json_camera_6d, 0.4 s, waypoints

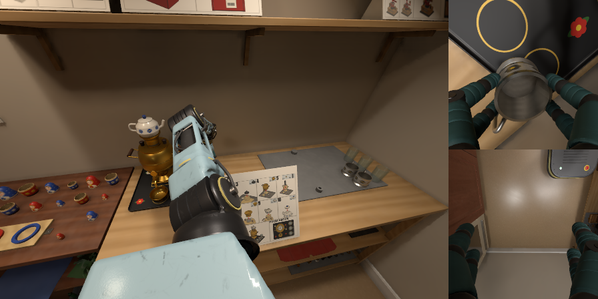R 372 494 -257, 0 81 59, -21 -57 79, 112, tips 19 -66 131, 19 66 131, -19 66 131, -19 -66 131. L -115 59 897, -15 74 65, -83 -45 32, 50, tips 19 33 131, 19 -34 131, -19 -34 131, -19 34 131. Base. Head 78 36. Camera 1458, 0 -81 -59
{"right": {"position": [0.372, 0.494, -0.257], "rotation": [-0.979, 0.120, -0.167, -0.206, -0.575, 0.792], "gripper": 0.112, "thumb": [0.019, -0.066, 0.131], "index": [0.019, 0.066, 0.131], "middle": [-0.019, 0.066, 0.131], "ring": [-0.019, -0.066, 0.131]}, "left": {"position": [-0.115, 0.059, 0.897], "rotation": [-0.532, 0.492, -0.689, -0.833, -0.451, 0.321], "gripper": 0.050, "thumb": [0.019, 0.033, 0.131], "index": [0.019, -0.034, 0.131], "middle": [-0.019, -0.034, 0.131], "ring": [-0.019, 0.034, 0.131]}, "base": [0.000, 0.000, 0.000], "head": [1.362, 0.625]}

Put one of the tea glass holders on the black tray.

{"right": {"position": [0.372, 0.494, -0.257], "rotation": [-0.979, 0.119, -0.168, -0.206, -0.574, 0.793], "gripper": 0.112, "thumb": [0.019, -0.066, 0.131], "index": [0.019, 0.066, 0.131], "middle": [-0.019, 0.066, 0.131], "ring": [-0.019, -0.066, 0.131]}, "left": {"position": [-0.161, 0.062, 0.926], "rotation": [-0.617, 0.459, -0.639, -0.773, -0.506, 0.383], "gripper": 0.036, "thumb": [0.018, 0.018, 0.128], "index": [0.021, -0.010, 0.125], "middle": [-0.017, -0.010, 0.125], "ring": [-0.017, 0.011, 0.126]}, "base": [0.000, 0.000, 0.000], "head": [1.361, 0.625]}
